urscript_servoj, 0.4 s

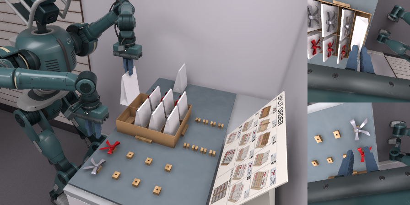R joints 118 38 -119 82 -67 83 -61, 528 -243 188, -1 0 -100, -99 -13 1, 24. L joints 127 12 -110 73 -53 92 -28, 485 41 303, 0 0 -100, -99 -13 0, 7. Torso joints 338. Base. Camera 1053 -726 778, -42 72 -55, 86 51 1
servoj([2.0631, 0.6654, -2.0790, 1.4318, -1.1641, 1.4558, -1.0608]) # right
rq_move(199) # right
servoj([2.2131, 0.2145, -1.9169, 1.2762, -0.9243, 1.5972, -0.4821]) # left
rq_move(238) # left
set_torso([0.338])
set_base([0.000, 0.000, 0.0000])

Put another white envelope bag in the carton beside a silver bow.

servoj([2.1363, 0.2244, -1.9474, 1.3813, -0.9860, 1.4727, -0.4192]) # left
rq_move(241) # left
